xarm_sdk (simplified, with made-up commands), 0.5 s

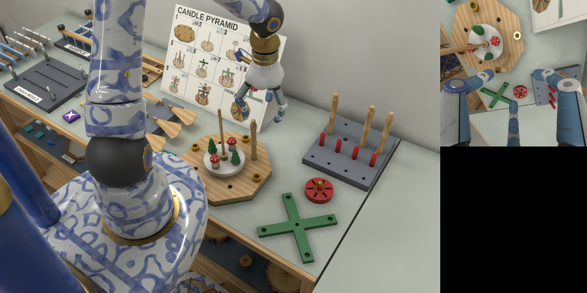R 461 -42 213, 0 1 -100, 73 -69 -1, 76, tips 0 -46 147, 39 23 147, -40 23 147. Base. Camera -183 -447 879, 52 46 -72, 60 -80 -8
arm.set_servo_cartesian([460.7, -41.8, 212.8, -179.3, -0.4, 46.5])
arm.set_gripper_position(452)
arm.move_thumb(0.0, -46.1, 147.0)
arm.move_index(39.3, 22.8, 146.9)
arm.move_middle(-39.7, 22.8, 146.6)
base.move(0.0, 0.0, 0.0)

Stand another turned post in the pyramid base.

arm.set_servo_cartesian([531.4, -138.6, 209.8, -180.9, -1.7, 51.8])
arm.set_gripper_position(456)
arm.move_thumb(0.0, -46.3, 147.0)
arm.move_index(40.4, 23.1, 146.7)
arm.move_middle(-39.5, 23.5, 146.7)
